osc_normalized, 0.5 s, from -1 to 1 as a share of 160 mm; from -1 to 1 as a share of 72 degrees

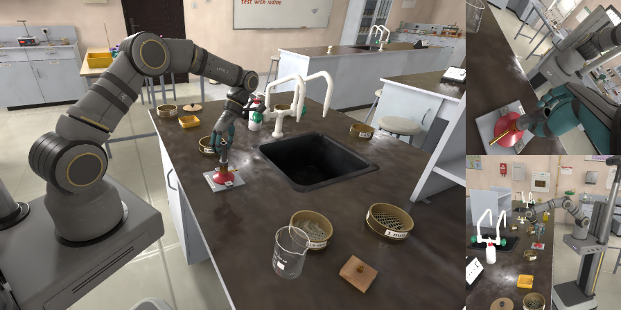R 447 -59 121, 0 0 -100, -100 9 0, 28, tips 13 19 104, 20 60 105, 6 60 105. Camera -61 -490 503, 68 52 -52, 62 -78 2

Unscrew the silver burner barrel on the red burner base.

[0.004, 0.003, -0.005, -0.001, 0.000, 0.022, 0.61, -0.001, 0.053, 0.000, 0.000, -0.054, 0.002, 0.000, -0.050, 0.000]
